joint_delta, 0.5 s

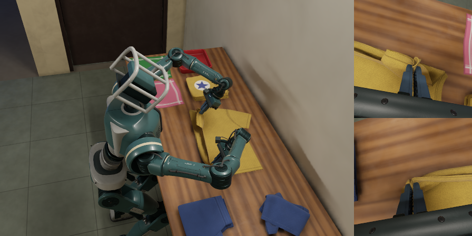R joints 101 37 -108 92 -56 99 -128, 388 -182 62, -54 0 -84, 1 100 -1, 4. L joints 107 27 -110 80 -48 102 -130, 419 138 110, -54 0 -84, 0 100 0, 5. Torso joints 254. Base. Camera -114 -1090 1384, 22 67 -71, 96 -26 5

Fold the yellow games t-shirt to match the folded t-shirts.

R448443493369529559438502 L395405485282492573398502
